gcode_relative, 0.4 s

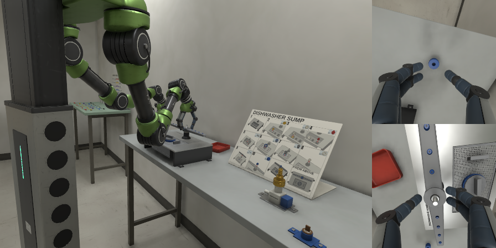R 591 -86 141, 0 0 -100, -95 30 0, 47, tips 0 -33 145, 12 31 147, -12 32 147. L 784 289 90, 0 0 -100, 98 -18 0, 42, tips 0 30 146, 12 -29 147, -12 -29 147. Base. Camera -424 -869 413, 77 60 -19, 62 -78 4

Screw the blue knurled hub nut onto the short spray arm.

T1 G91 G1 X-0.3 Y0.6 Z-0.6 A0.0 B0.0 C0.0 S48.8
T2 G91 G1 X-0.5 Y-2.7 Z-17.3 A0.0 B0.0 C0.0 S45.1
T2 M100 (thumb) 0.0 1.9 0.0
T2 M100 (index) 0.0 -0.9 0.1
T2 M100 (middle) 0.0 -1.9 0.1
